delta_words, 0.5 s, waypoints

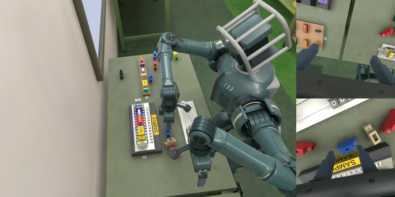R 36 941 710, -1 100 0, -6 0 -100, 47. L 109 749 382, 0 100 1, -8 -1 100, 110. Base. Camera 1028, -5 73 68, 100 7 0

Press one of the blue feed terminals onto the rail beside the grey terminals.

R left 13 down 10 near 1 ccw 9 L right 0 ccw 1 B500500500
